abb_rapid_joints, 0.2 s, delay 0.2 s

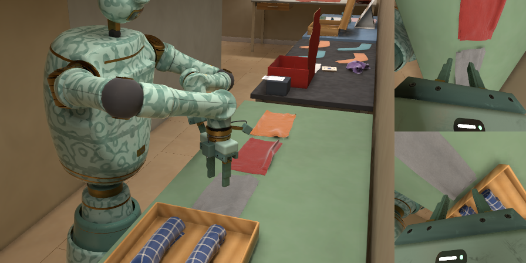R joints 112 38 -112 105 -109 87 -17, 484 -174 928, 0 0 -100, 83 -56 0, 55. L joints 69 35 -76 140 95 -130 40, 377 100 914, 37 -8 -93, 91 -17 38, 36. Torso joints 289. Base. Camera 812 -1223 1512, -32 87 -38, 94 35 0
T_ROB_R: MoveAbsJ [112.1,37.6,-112.5,105.1,-109.5,87.4,-16.5], vmax, fine, tool0;
T_ROB_R: g_MoveTo 55.0;
T_ROB_L: MoveAbsJ [69.2,35.0,-75.7,139.9,95.1,-130.2,39.5], vmax, fine, tool0;
T_ROB_L: g_MoveTo 36.1;
Set_torso [289.1];
Set_base [0.0,0.0,0.0];

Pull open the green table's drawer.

T_ROB_R: MoveAbsJ [112.1,37.4,-112.4,105.1,-109.5,87.4,-16.4], vmax, fine, tool0;
T_ROB_L: MoveAbsJ [69.0,35.2,-75.6,140.0,94.9,-130.0,39.3], vmax, fine, tool0;
Set_base [1.2,23.7,6.2];
